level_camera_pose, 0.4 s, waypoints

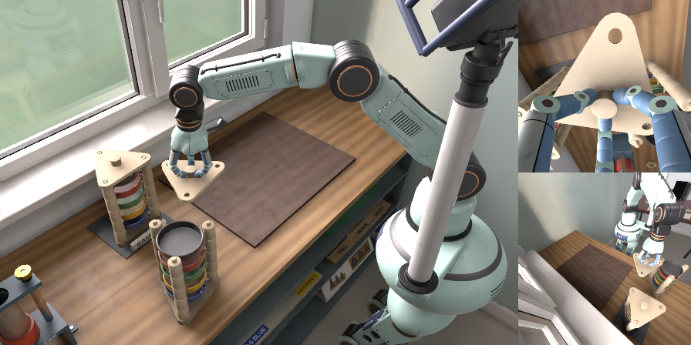R -160 745 848, -6 100 6, 9 7 -99, 23, tips 0 -18 146, 17 10 145, -18 11 146. Base. Camera 1041, 1 66 75, 100 -2 0
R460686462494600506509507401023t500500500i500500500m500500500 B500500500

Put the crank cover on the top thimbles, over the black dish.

R449684451494600505511506401008t500521489i477486484m525485483
